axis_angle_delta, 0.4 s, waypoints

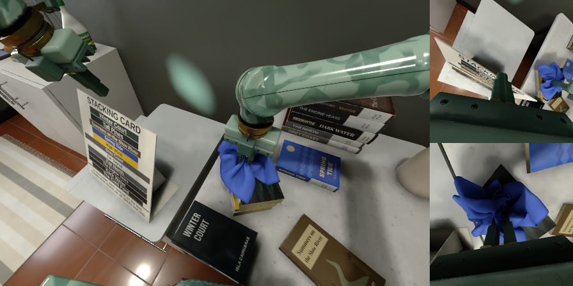R 459 -31 849, -1 -1 -100, -29 -96 1, 9. L 491 310 1004, 29 -20 -93, -6 -98 19, 0. Base. Head 9 52. Camera 199 11 1235, 61 9 -78, 15 -99 0

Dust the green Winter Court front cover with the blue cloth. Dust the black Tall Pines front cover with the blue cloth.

right position: 5.3 -1.7 -0.2; rotation: 0.47 -0.88 0.06 0.7; gripper: 0.5
left position: 0.0 0.0 0.0; rotation: 0.96 0.27 0.03 0.3
base: 0.0 0.0 0.0
